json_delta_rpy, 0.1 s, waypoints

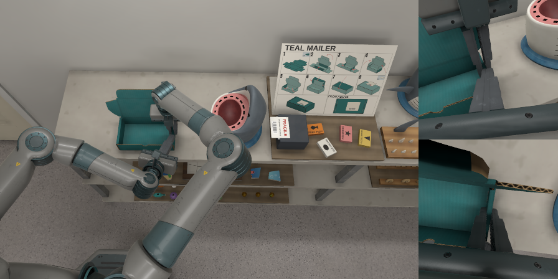R 657 -302 46, 0 -1 -100, 1 -100 1, 8. L 608 -300 76, 86 -22 -46, -24 -97 1, 0. Base. Camera 70 -450 1230, 42 0 -91, 2 -100 0

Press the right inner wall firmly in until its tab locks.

{"right": {"position": {"x": -2.0, "y": 0.0, "z": -4.0}, "rotation": {"roll": 0.5, "pitch": 0.3, "yaw": 0.3}, "grip": 0.14}, "left": {"position": {"x": 0.2, "y": 2.8, "z": -21.6}, "rotation": {"roll": 1.1, "pitch": 2.8, "yaw": 0.0}}, "base": {"forward": 0.3, "left": -0.4, "turn_left": 0.0}}
